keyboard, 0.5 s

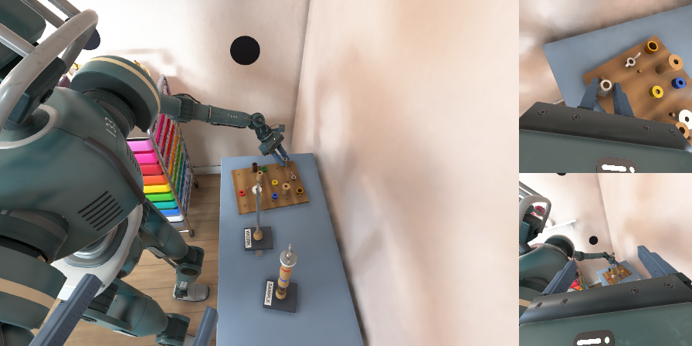R -103 268 62, 24 7 97, 97 0 -24, 110. L 108 867 779, 59 72 -37, -53 0 -85, 27. Camera 1626, 0 77 63, 100 0 0

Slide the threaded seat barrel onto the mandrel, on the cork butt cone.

L> x27
